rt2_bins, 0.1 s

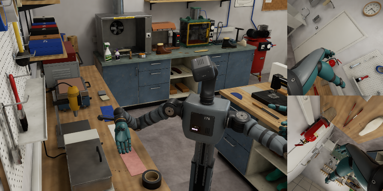R 451 -297 426, 72 56 41, 37 19 -91, 96, tips 15 -12 123, 21 106 124, 4 106 125, -13 107 122, -28 104 102. L 424 300 681, 34 -94 7, -94 -33 6, 96, tips 15 12 123, 21 -106 124, 4 -106 125, -13 -107 122, -28 -104 102. Camera 1285 204 1103, -82 -38 -43, -42 91 0

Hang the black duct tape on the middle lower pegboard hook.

0 123 130 119 146 148 125 27 128 132 128 128 124 128 128 124 128 128 124 128 128 125 129 128 128 128 128 128 128 0 128 128 128 128 128 128 128 128 128 128 128 128 128 128 128
